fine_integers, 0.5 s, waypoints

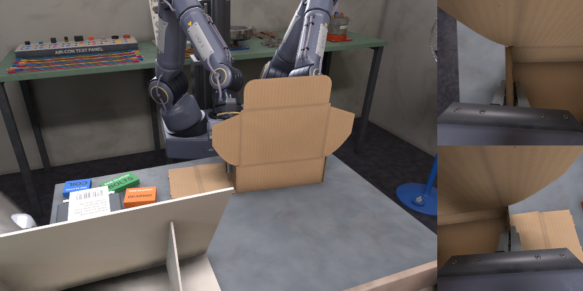R 525 -94 44, 52 -6 -85, -9 -100 1, 2. L 519 122 24, 52 -7 -85, -15 -99 -1, 17. Base. Camera 1225 -289 495, -86 20 -47, 23 97 -1
52476,-9391,4393,29848,-1328,8484,187,51890,12198,2443,29886,-2229,8425,1700,0,0,0

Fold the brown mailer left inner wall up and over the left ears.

52688,-9256,4203,29889,-1249,8495,0,52229,12939,2308,29628,-1791,8832,1253,-37,-56,-6
